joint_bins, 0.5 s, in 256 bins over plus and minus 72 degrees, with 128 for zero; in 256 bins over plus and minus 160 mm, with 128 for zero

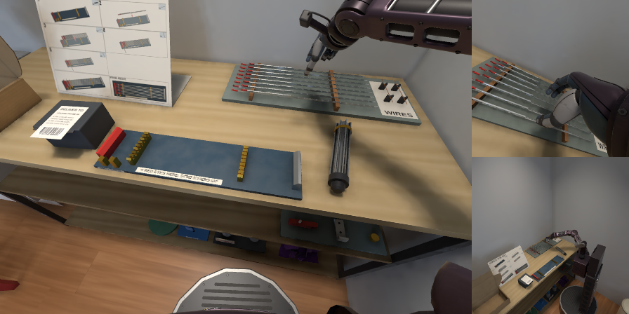R joints 123 37 -124 86 79 -51 78, 645 -177 891, 19 19 -96, 94 -33 12, 44, tips 13 10 105, 20 66 106, 5 68 105, -8 34 56, -18 33 50. Torso joints 432. Base. Head 2 52. Camera 126 1 1146, 62 2 -79, 4 -100 0

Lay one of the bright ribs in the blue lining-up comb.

113 117 130 109 137 123 97 56 128 134 128 128 121 128 128 119 128 128 128 128 128 128 128 129 128 128 128 128 128
